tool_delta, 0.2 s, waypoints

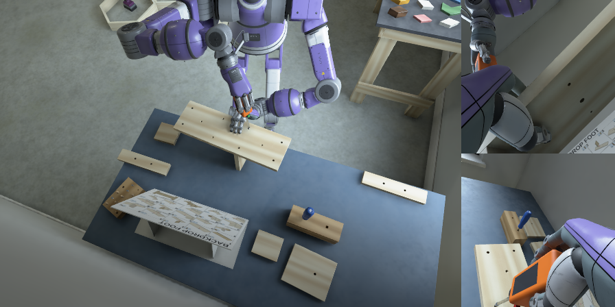R -17 835 568, 7 100 -5, 39 -7 -92, 34, tips 5 20 123, 22 67 124, 6 72 125, -13 71 121. L -64 1021 557, -38 2 -92, 21 98 -6, 12, tips 16 -32 125, 21 -61 125, 5 -58 125, -12 -54 121. Base. Camera 1194, -7 91 41, 100 8 0

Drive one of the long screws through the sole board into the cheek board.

R500498514502500501485t516552475i498472488m499481494r501492498 L499498501500499501488t501447465i499530484m500511495r501509496
